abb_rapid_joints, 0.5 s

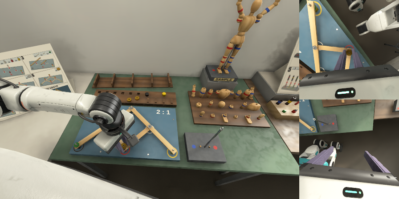R joints 101 85 -70 132 -67 112 -128, 280 -342 300, 0 0 -100, 0 -100 0, 128. L joints 61 51 -84 136 -115 91 -23, 288 172 62, 0 0 -100, -96 29 0, 24. Torso joints 339. Base. Head 16 50. Camera 144 21 564, 62 18 -76, 28 -96 0
T_ROB_R: MoveAbsJ [100.9,84.6,-69.8,132.0,-67.3,111.8,-128.0], vmax, fine, tool0;
T_ROB_R: g_MoveTo 128.0;
T_ROB_L: MoveAbsJ [60.8,50.7,-84.0,135.6,-115.1,91.2,-23.2], vmax, fine, tool0;
T_ROB_L: g_MoveTo 23.7;
Set_torso [339.4];
Set_base [0.0,0.0,0.0];
Set_head [16.1,49.8];

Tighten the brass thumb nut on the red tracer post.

T_ROB_R: MoveAbsJ [100.9,84.5,-69.8,131.9,-67.3,111.9,-127.9], vmax, fine, tool0;
T_ROB_L: MoveAbsJ [66.5,50.9,-90.3,135.5,-113.8,87.5,-84.7], vmax, fine, tool0;
T_ROB_L: g_MoveTo 0.0;
Set_base [0.2,0.0,0.0];
